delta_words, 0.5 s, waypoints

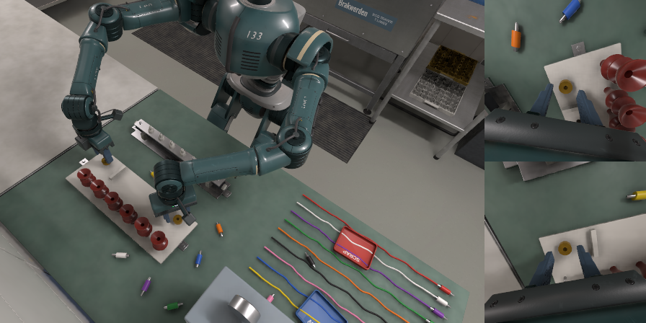R -371 782 540, 0 100 0, 79 0 -61, 43. L -117 782 345, 0 100 0, -92 0 -39, 44. Base. Camera 834, 7 82 57, 100 -9 0

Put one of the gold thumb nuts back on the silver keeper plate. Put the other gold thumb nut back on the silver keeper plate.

R left 1 down 25 near 1 tipaway 0 L left 1 down 25 B500500500
